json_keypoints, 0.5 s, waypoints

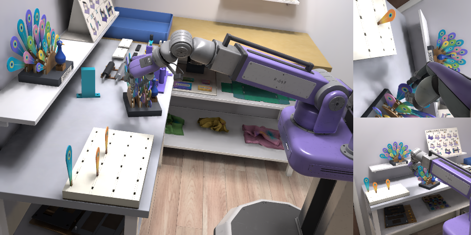R 691 65 128, 17 -51 -84, 93 36 -3, 15, tips 15 32 122, 24 63 123, 6 62 123, -8 29 72, -17 31 64. Base. Camera 535 1206 698, 1 -86 -51, -99 -7 11
{"arm": {"points": [670.0, 125.6, 228.9, 674.2, 58.4, 128.1, 706.9, 71.0, 127.1], "thumb": [14.7, 32.4, 121.9], "index": [24.2, 62.7, 122.9], "middle": [5.8, 62.3, 122.7], "ring": [-8.0, 29.5, 72.2], "little": [-17.5, 30.5, 63.6]}, "base": [0.0, 0.0, 0.000]}

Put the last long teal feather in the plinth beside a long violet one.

{"arm": {"points": [693.8, 196.0, 276.3, 692.3, 144.6, 166.5, 725.9, 155.9, 166.5], "thumb": [14.8, 31.8, 122.0], "index": [24.2, 63.3, 123.3], "middle": [5.7, 62.5, 122.7], "ring": [-8.5, 31.4, 77.9], "little": [-17.6, 32.8, 70.1]}, "base": [0.1, -0.1, 0.000]}
